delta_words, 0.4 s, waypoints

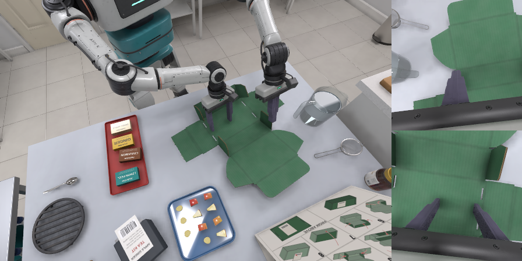R 87 718 414, 14 96 -23, -85 0 -52, 85. L 287 644 389, 20 92 -35, -87 0 -49, 0. Base. Camera 1496, -3 88 47, 100 4 0

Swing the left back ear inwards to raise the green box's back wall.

R left 1 down 14 near 2 tipaway 0 close 1 L left 30 down 6 away 53 tipaway 1 tipleft 1 B500500500
